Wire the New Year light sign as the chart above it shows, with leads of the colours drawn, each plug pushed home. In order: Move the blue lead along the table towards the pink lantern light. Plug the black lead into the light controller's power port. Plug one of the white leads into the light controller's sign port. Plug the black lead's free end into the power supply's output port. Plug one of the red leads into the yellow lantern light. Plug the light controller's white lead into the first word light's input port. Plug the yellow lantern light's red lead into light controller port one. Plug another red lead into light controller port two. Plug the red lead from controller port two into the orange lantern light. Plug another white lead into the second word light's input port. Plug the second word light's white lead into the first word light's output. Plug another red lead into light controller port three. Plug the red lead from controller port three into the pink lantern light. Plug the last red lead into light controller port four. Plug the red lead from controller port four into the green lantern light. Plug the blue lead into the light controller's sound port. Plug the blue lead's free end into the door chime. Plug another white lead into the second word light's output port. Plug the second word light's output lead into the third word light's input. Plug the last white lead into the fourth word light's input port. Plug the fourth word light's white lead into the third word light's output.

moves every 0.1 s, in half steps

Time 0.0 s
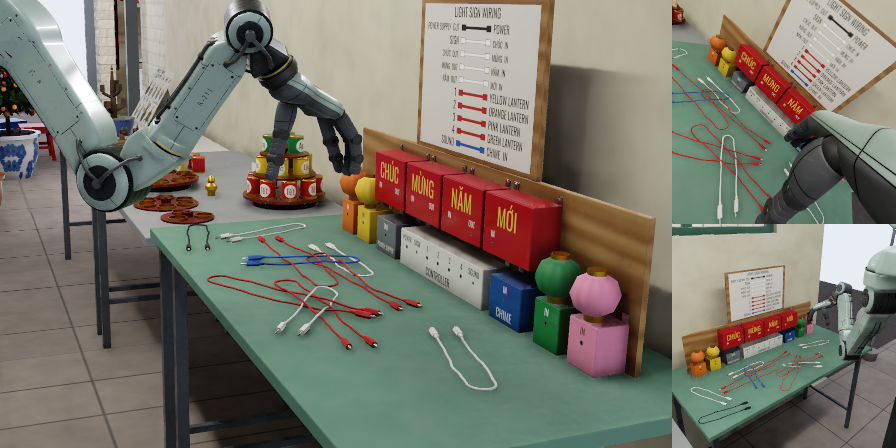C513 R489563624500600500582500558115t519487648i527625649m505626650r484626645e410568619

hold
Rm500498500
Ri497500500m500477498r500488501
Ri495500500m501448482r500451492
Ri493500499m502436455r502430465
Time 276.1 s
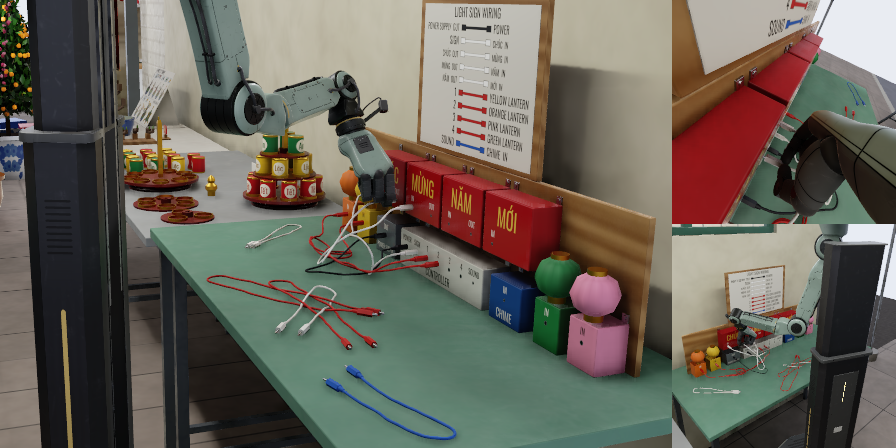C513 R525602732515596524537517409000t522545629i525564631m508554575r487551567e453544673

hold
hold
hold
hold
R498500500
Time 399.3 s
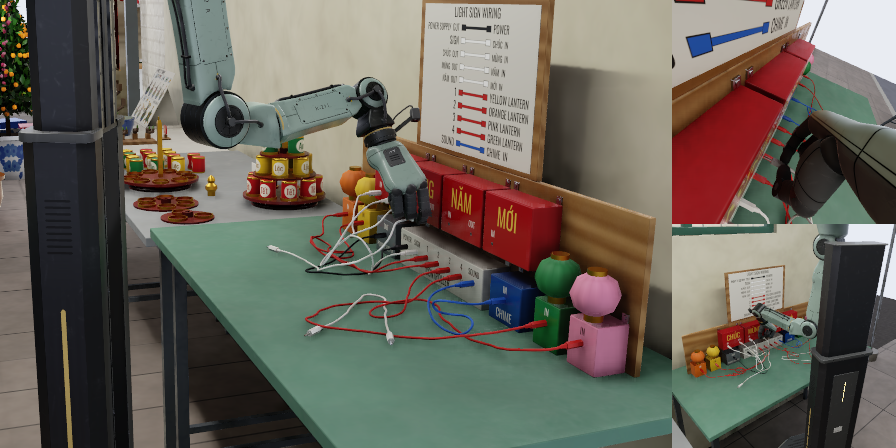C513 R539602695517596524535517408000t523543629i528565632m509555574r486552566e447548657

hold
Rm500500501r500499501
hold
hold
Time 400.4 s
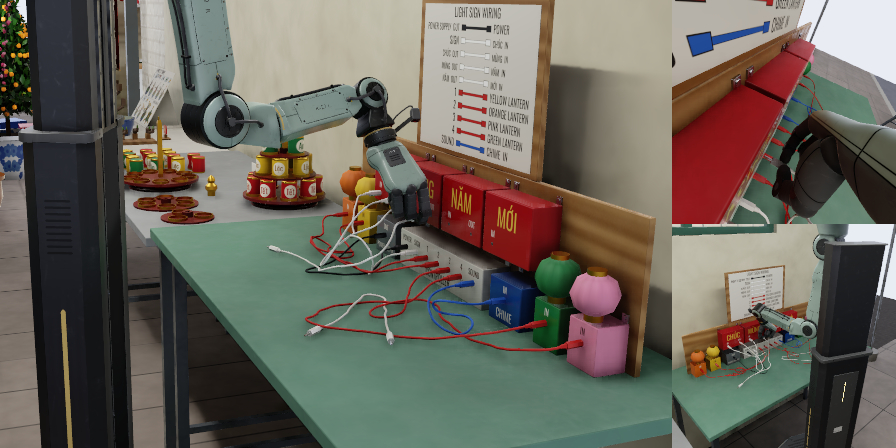C513 R539602695516596524536517408000t522543629i526565631m509555575r486552567e447548657

R504502501500496502500
R506502501
R507500503
R507500503t503510495
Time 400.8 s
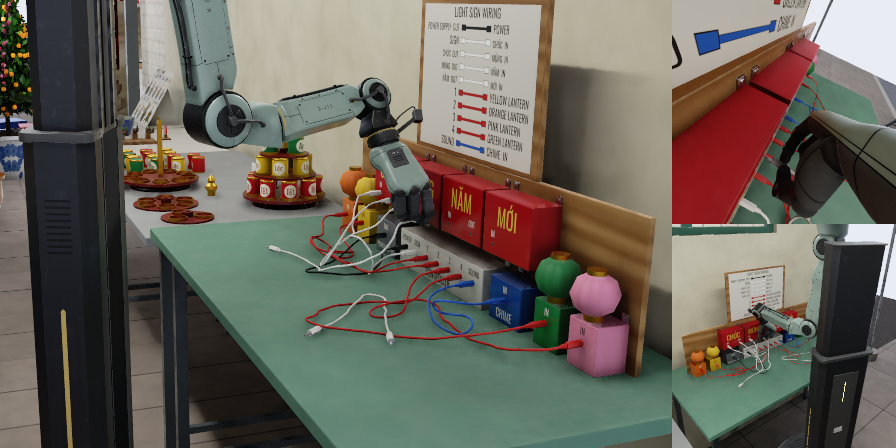C513 R541603696514596525537518409000t522543629i526565631m509555575r486552567e448548657

hold
R502498502t504511494
Rt503510495
hold
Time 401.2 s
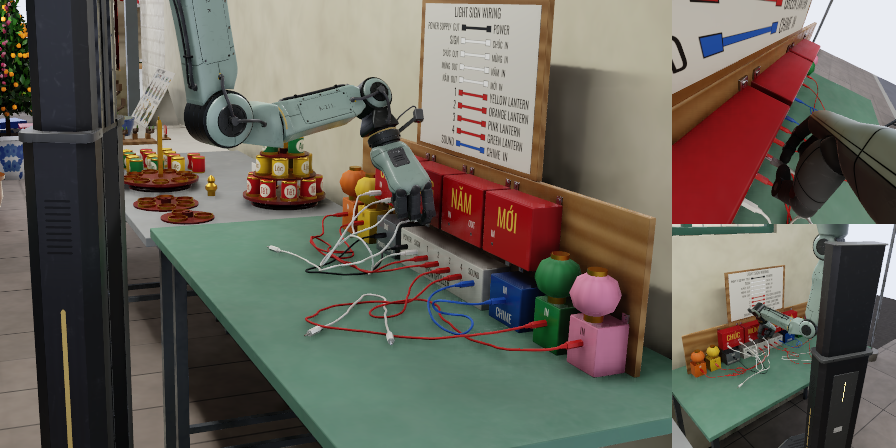C513 R541602696515596525537518409000t523543629i526565631m509555575r486552567e448547657

Rt503514493i501486491
R502498502t504516492i502484490
R505496503t504518490i502483488
R507496505t504520489i503481487
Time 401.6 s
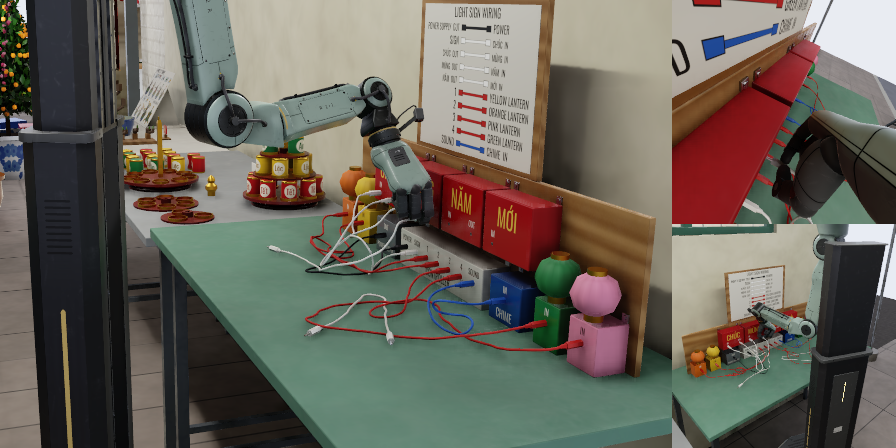C513 R541602696515596525537518409000t523543629i525565632m509555575r486552567e448547658

R509498505t505522487i505479485
R511498504
R511498504
R511500504
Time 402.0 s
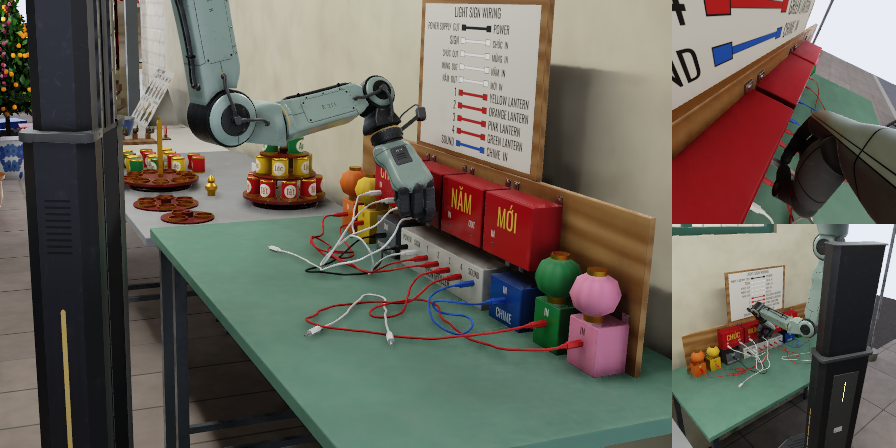C513 R542602697514596525537518409000t523544629i525565632m509555575r486552567e449547658

R511498506
R513496508
R517498508
R518500510
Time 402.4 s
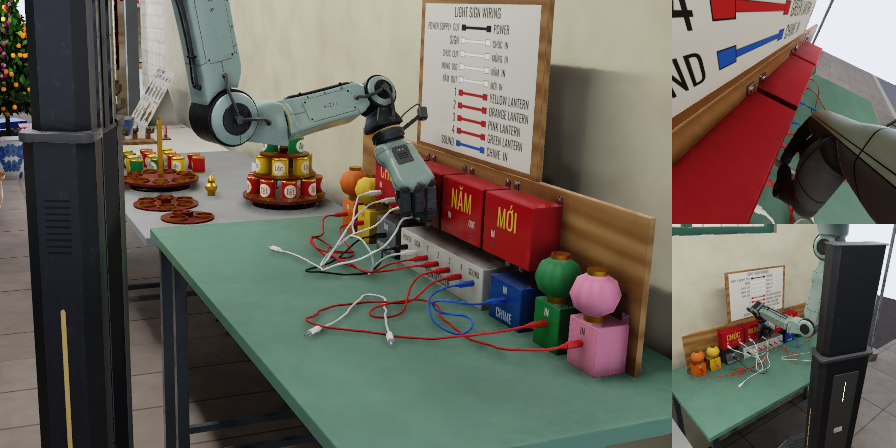C513 R543601697514596524537518409000t522544629i525566632m509555575r486552567e450547659

R518502512
R513498508
R513494506t504521488
R513496506
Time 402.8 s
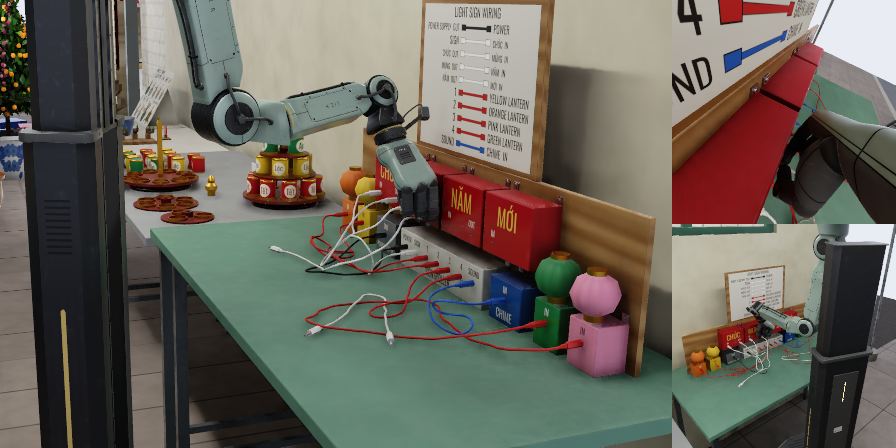C513 R544601697514596525537518409000t522544629i525566632m509555575r486552567e451547660

R511498508
hold
hold
R507500505
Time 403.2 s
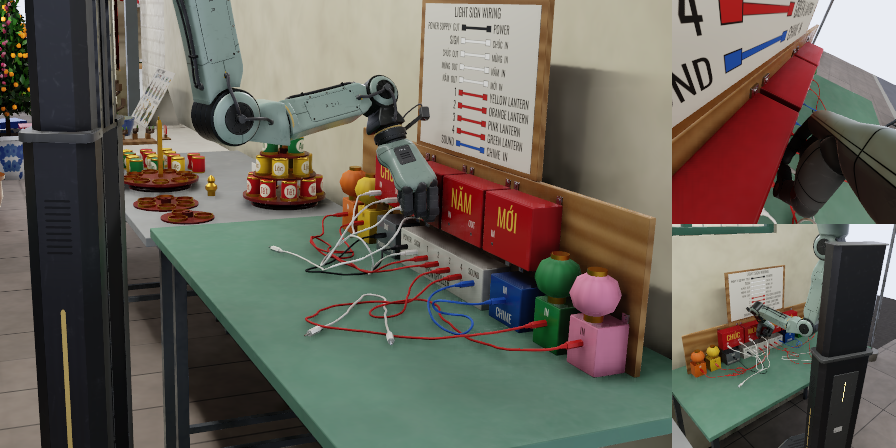C513 R544601697514596525537518409000t521544629i525566632m509555575r486552567e451547660

R500500502
R496502499
R492502497
R492502497t503519488i504480486
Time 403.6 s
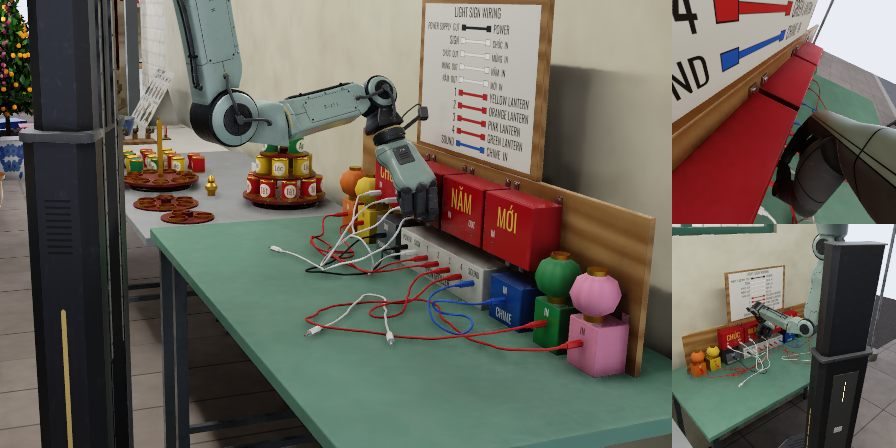C513 R544601697515596525537518409000t523544629i525565632m509555575r486552567e450547659

Rt503520488i505480486
Rt502521487i504479485
hold
Rt501516491i503484489
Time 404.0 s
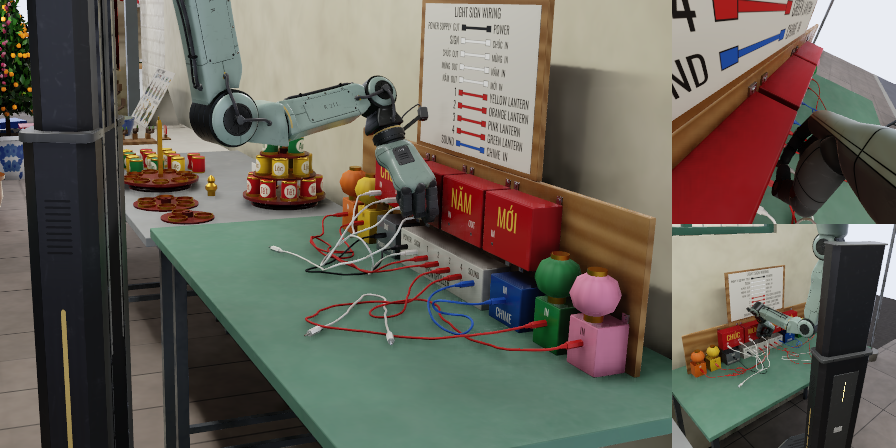C513 R543602697515596525537518409000t523544629i525565632m509555575r486552567e450547659

Rt500506497i500494497
Rt500499500i499500500
R496500499i499501500
R496502499t500499500i500501500
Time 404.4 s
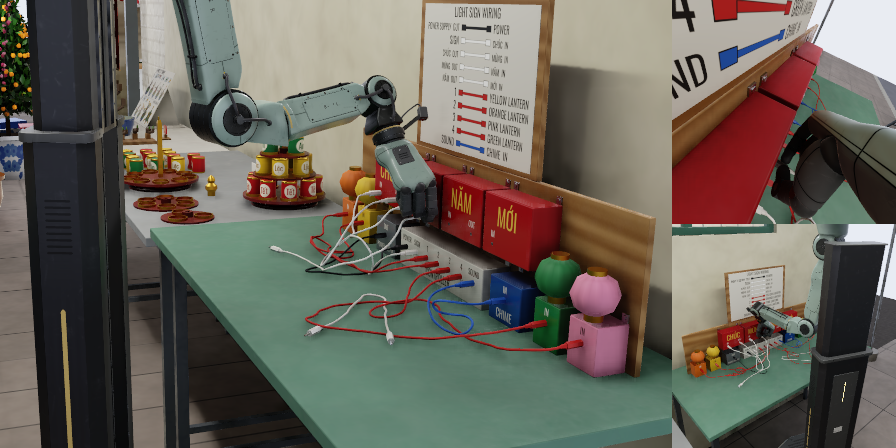C513 R543601697515596525537518409000t523543629i524567632m509555575r486552567e450547659

Rt500498500i500501500
R496500499t500496500i500503500
R487492496t499492500i499509499m500499504r500499504
R476482489t499492500i499511498m500499507r500499506
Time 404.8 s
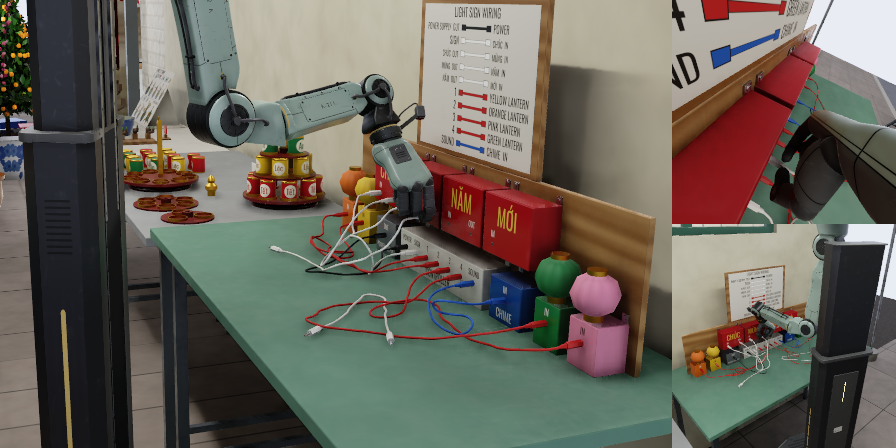C513 R541600696514596525537518409007t523537629i524573631m509554578r486551569e449547658

R465476485t499496500i499507499m499500507r500499506
R459472484t500501500i500502500m499500507r500499506
R463476485i500499500m500500506r500499506
R474482490m500499505r501498505
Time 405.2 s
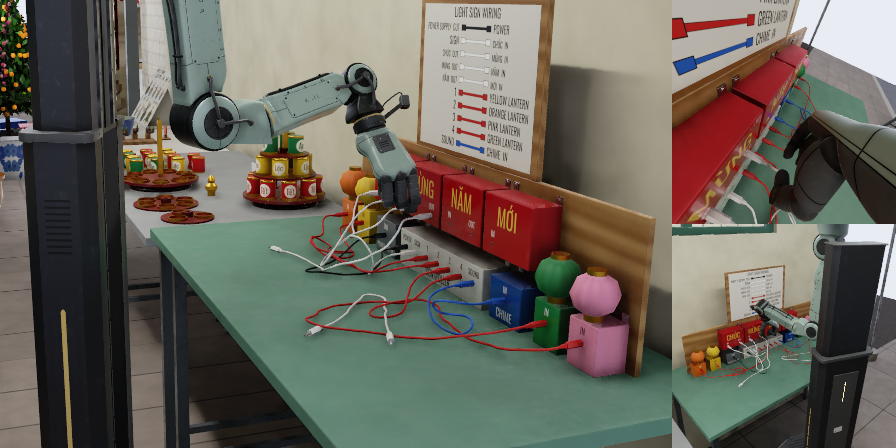C513 R533595693515596525537518409010t522536629i524577631m508553587r486549578e442548653

R489492496m500499504
R498498498m500500502
Rm500500501
hold
hold
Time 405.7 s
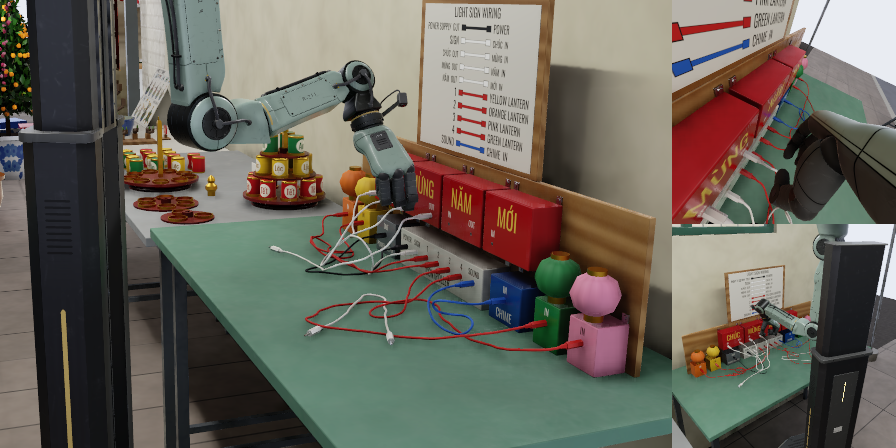C513 R532594693515596525537518409009t523537629i524577631m508553589r487548579e441548653

R477500507498488500500
R452498519498474498500
R428498531497458496500
R413500539497442496500
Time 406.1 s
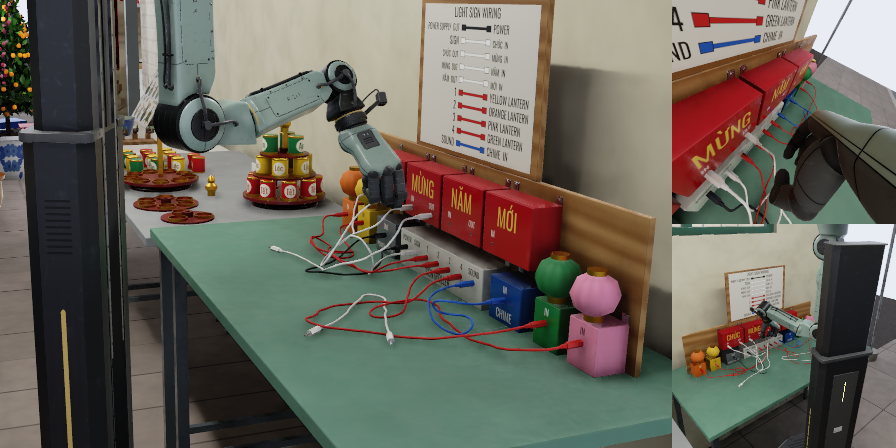C513 R523594697511596525554515417009t523537629i524577631m508553589r487548579e434548647

R414508549497434496500
R424516558497430496500
R433522566497428496500
R438526572499430496500
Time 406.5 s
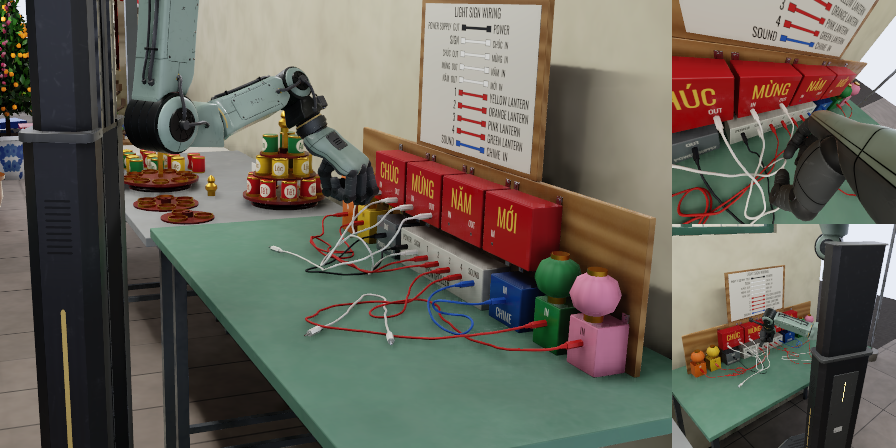C513 R505597709501597524588510455009t523537629i524577631m508553589r487548579e427547634

R440528571501430496500
R437528568503428495500
R432530562503430495500
R430532561503430495500
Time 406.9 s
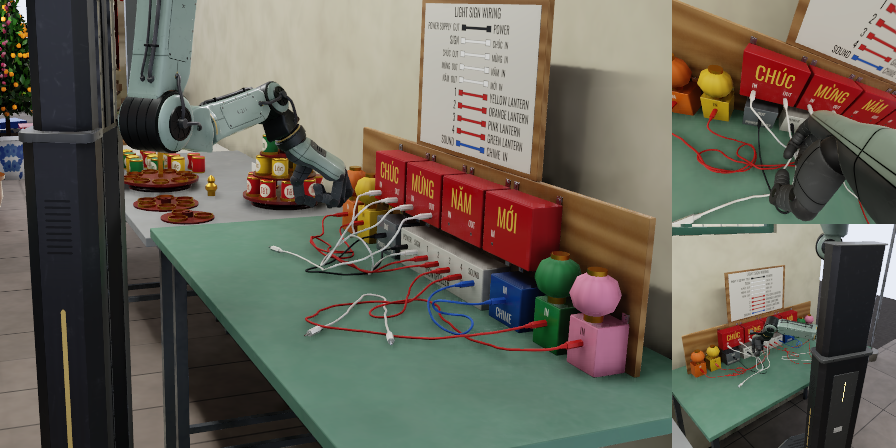C513 R493602722493597523600507499009t523537629i524577631m508553589r487548579e426546628

R430542563505430495500
R435552564505430495500
R444564563506436497500
R458568561506446499500
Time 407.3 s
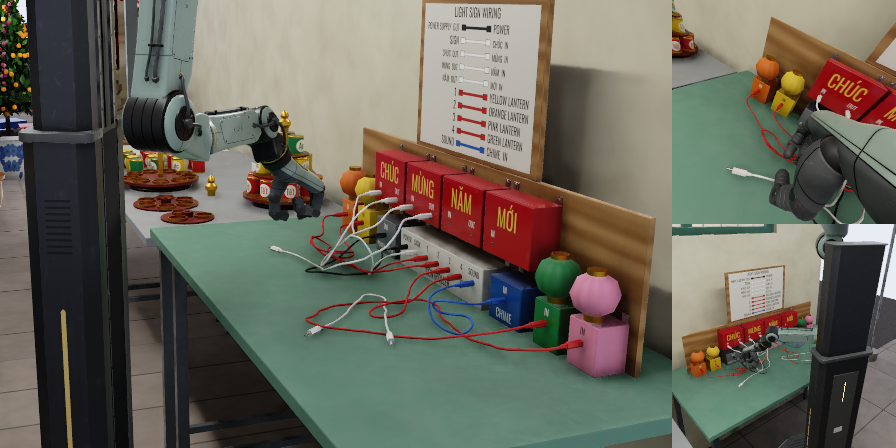C513 R476615737486597518584502554009t523537629i523577631m508553589r487548579e428546628

R472558546506464499500
R485542533504482499500
R492524515
hold
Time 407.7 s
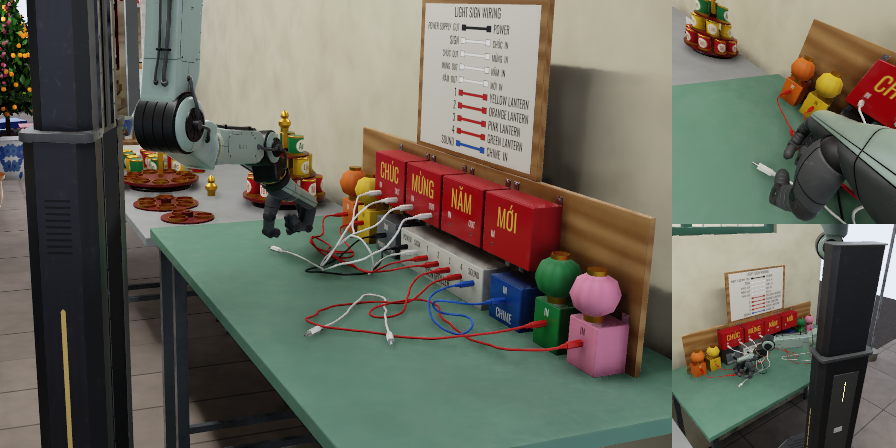C513 R472624744484597517573500568009t523537629i524577631m508553589r487548579e430547634

R500500500502500502500
hold
hold
hold
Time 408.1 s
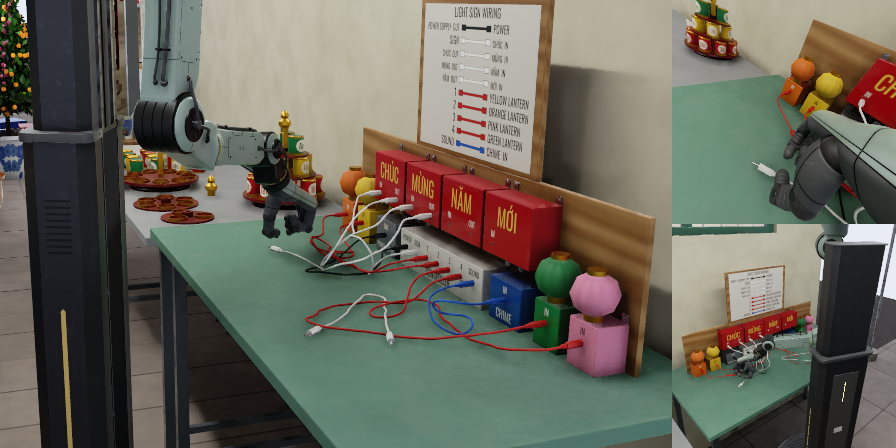C513 R472624744483597518573500568009t523537629i524577631m508553589r487548579e430547634

hold
R493514507
R486528516
R488536516
